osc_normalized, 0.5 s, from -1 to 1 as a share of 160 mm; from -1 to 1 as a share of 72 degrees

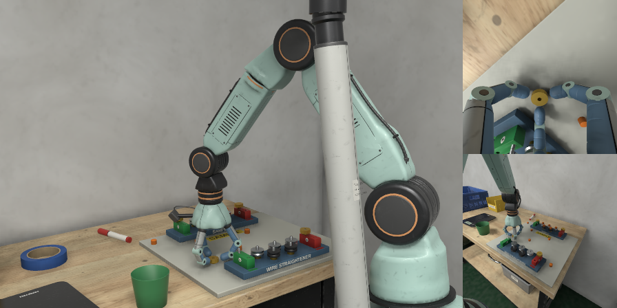R 386 169 19, 0 -1 -100, 38 -92 0, 35, tips 0 -26 132, 22 13 132, -22 13 133. Base. Camera -599 803 509, 80 -57 -19, -58 -81 -2

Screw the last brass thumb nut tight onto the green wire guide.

[0.000, 0.000, 0.000, 0.000, 0.000, 0.000, 0.72, 0.000, 0.044, -0.001, -0.042, -0.025, 0.002, 0.046, -0.020, 0.001, 0.000, 0.000, 0.000]
